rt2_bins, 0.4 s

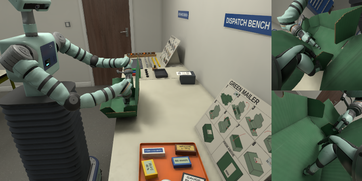R 506 -16 11, 5 0 -100, 8 100 0, 61, tips 12 -11 102, 13 88 104, 5 37 62. L 523 126 55, 14 0 -99, 0 100 0, 0, tips 16 -35 89, 16 -47 91, 5 -37 53. Base. Camera 562 -1056 585, 0 91 -41, 100 -2 -5

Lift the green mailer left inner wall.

0 128 128 128 128 128 128 108 128 128 128 128 128 128 128 128 128 125 128 125 128 128 128 255 128 128 128 128 128 128 128 128 128 128 128 128
